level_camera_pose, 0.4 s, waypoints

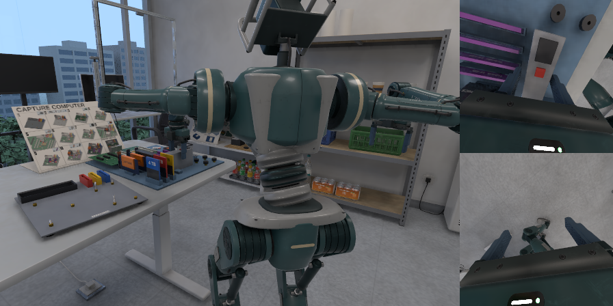R 618 245 994, -1 100 1, 59 1 -81, 110. L -221 342 1120, 1 100 1, 83 0 -56, 60. Base. Camera 413, 1 28 96, 100 -3 0
R654561499499600501559501419110 L445586530501600501583500444060 B500500500

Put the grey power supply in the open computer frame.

L445585530500600500582500443020
